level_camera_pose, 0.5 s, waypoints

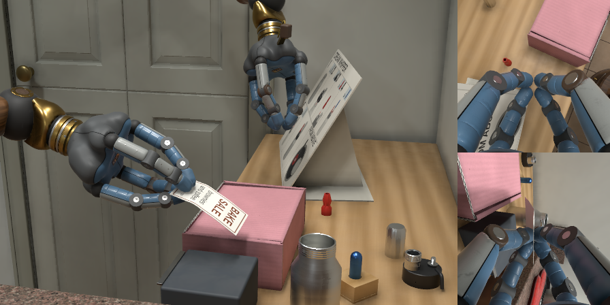R -72 325 866, 91 34 -24, 5 -66 -75, 2, tips 0 -11 178, 11 0 179, 0 11 178, -11 0 179. L 108 313 1213, 9 82 -56, -60 -40 -69, 10, tips 0 15 179, 15 0 179, 0 -15 179, -15 0 179. Base. Camera 494, 0 30 95, 100 0 0
R482581466591534476505434425002t500500500i500500500m500500500r500500500 L527578553509582444440460431010t500500500i500500500m500500500r500500500 B500500500

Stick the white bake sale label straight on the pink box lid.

R499584494591534475504434425000t499509495i485500491m500486492r513499492
